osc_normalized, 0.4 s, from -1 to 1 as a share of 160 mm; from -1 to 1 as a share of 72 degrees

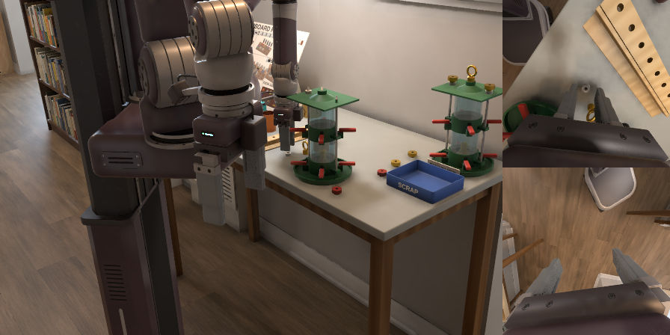R 190 -393 331, 0 0 -100, 34 94 0, 94. L 151 492 36, 0 -1 -100, 19 98 -1, 33. Base. Camera 345 -1055 686, -18 89 -42, 98 17 -6

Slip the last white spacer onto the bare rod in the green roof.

[0.000, 0.000, 0.000, 0.000, 0.000, 0.000, -1.00, -0.001, -0.002, -0.036, 0.001, 0.000, 0.002, 0.29, 0.000, 0.000, 0.000]
